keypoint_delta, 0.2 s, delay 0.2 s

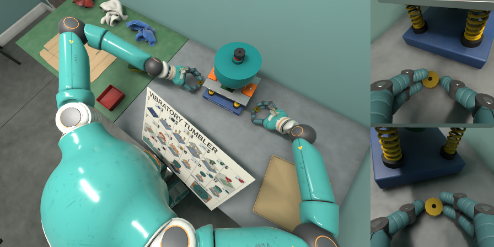R 247 709 304, -32 65 69, 78 -23 58, 23, tips 0 -20 144, 12 19 145, -12 22 146. L -10 705 462, 75 66 7, -10 22 -97, 21, tips 0 21 145, 12 -14 144, -12 -22 147. Base. Camera 728, -10 94 33, 99 10 0

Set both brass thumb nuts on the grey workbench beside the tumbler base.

R508481481458513469541489531t500471501i500524500m500521500 L474429485488517452488508549t500524501i500471503m500479500 B500500500
